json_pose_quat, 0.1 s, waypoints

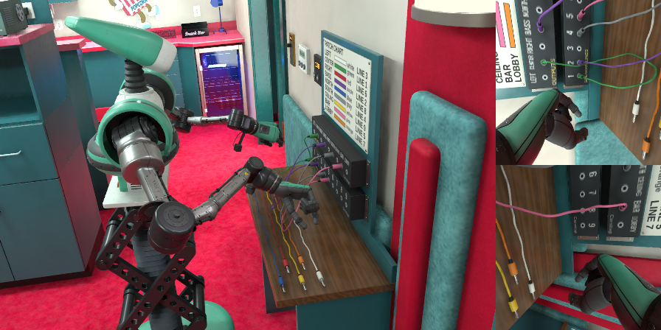R 473 -301 958, 26 -66 -70, 93 37 0, 12, tips 15 28 124, 15 66 126, 6 44 74, -10 40 66, -21 39 59. L 477 259 977, 32 64 -70, -90 44 -1, 12, tips 15 -28 124, 15 -66 125, 6 -44 74, -10 -40 66, -22 -39 59. Base. Camera 216 -1347 1638, 8 91 -41, 99 -13 -8
{"right": {"position": [0.473, -0.301, 0.958], "rotation": [0.319, 0.516, 0.765, -0.217], "gripper": 0.012, "thumb": [0.015, 0.028, 0.124], "index": [0.015, 0.066, 0.126], "middle": [0.006, 0.044, 0.074], "ring": [-0.010, 0.040, 0.066], "little": [-0.021, 0.039, 0.059]}, "left": {"position": [0.477, 0.259, 0.977], "rotation": [0.331, -0.488, 0.781, 0.203], "gripper": 0.012, "thumb": [0.015, -0.028, 0.124], "index": [0.015, -0.066, 0.125], "middle": [0.006, -0.044, 0.074], "ring": [-0.010, -0.040, 0.066], "little": [-0.022, -0.039, 0.059]}, "base": [0.000, 0.000, 0.000]}

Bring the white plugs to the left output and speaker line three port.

{"right": {"position": [0.454, -0.355, 0.889], "rotation": [0.292, 0.601, 0.700, -0.252], "gripper": 0.013}, "left": {"position": [0.459, 0.272, 0.893], "rotation": [0.296, -0.592, 0.705, 0.255], "gripper": 0.013, "thumb": [0.015, -0.027, 0.124], "middle": [0.006, -0.043, 0.075], "little": [-0.022, -0.040, 0.058]}, "base": [0.000, 0.000, 0.001]}
